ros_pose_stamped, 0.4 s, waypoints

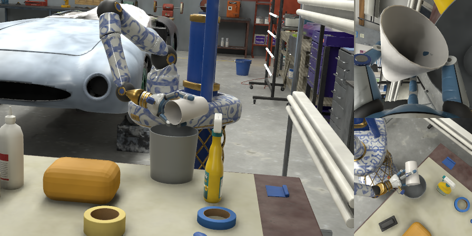R 256 387 953, -45 87 -21, -5 -26 -96, 75, tips 0 -69 147, 27 17 148, -30 18 150. Camera 1453 1730 1380, -63 -74 -24, -77 64 6
pose: {position: {x: 0.2557, y: 0.3872, z: 0.9534}, orientation: {x: -0.769, y: -0.121, z: 0.202, w: 0.595}}
gripper: {position: 0.0748}
thumb: {thumb_x: 0.0000, thumb_y: -0.0685, thumb_z: 0.1471}
index: {index_x: 0.0272, index_y: 0.0173, index_z: 0.1478}
middle: {middle_x: -0.0304, middle_y: 0.0182, middle_z: 0.1496}

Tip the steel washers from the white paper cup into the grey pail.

pose: {position: {x: 0.2639, y: 0.3908, z: 0.9594}, orientation: {x: -0.751, y: -0.023, z: 0.288, w: 0.593}}
gripper: {position: 0.0602}
thumb: {thumb_x: 0.0000, thumb_y: -0.0655, thumb_z: 0.1476}
index: {index_x: 0.0253, index_y: 0.0143, index_z: 0.1467}
middle: {middle_x: -0.0284, middle_y: 0.0152, middle_z: 0.1488}
